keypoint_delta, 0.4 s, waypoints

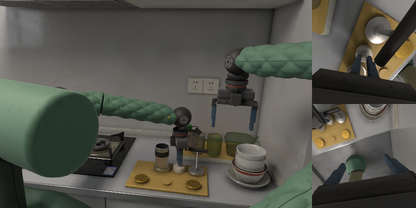R 257 287 777, 0 100 0, 97 0 -23, 110. L 116 553 1020, 0 100 0, 5 0 -100, 17. Camera 618, 0 27 96, 100 -2 0

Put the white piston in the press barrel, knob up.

R500500500500500500500500500 L487359500496499517502499484
